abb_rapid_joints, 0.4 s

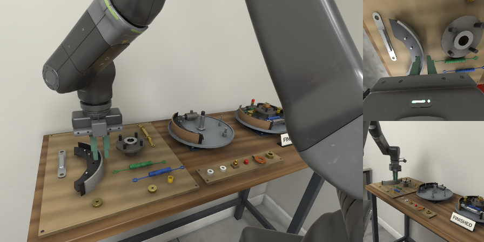R joints -72 49 80 0 51 39, 291 494 46, 0 0 -100, 54 -84 0, 16. Torso joints 495. Base. Camera -142 242 386, 90 9 -43, 15 -99 9
MoveAbsJ [-71.7,48.9,80.1,0.0,50.9,38.8], vmax, fine, tool0;
g_MoveTo 15.9;
Set_torso [494.7];
Set_base [0.0,0.0,0.0];

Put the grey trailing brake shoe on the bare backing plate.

MoveAbsJ [-71.9,50.1,80.3,-0.4,49.6,39.2], vmax, fine, tool0;
Set_base [0.1,-0.1,0.0];
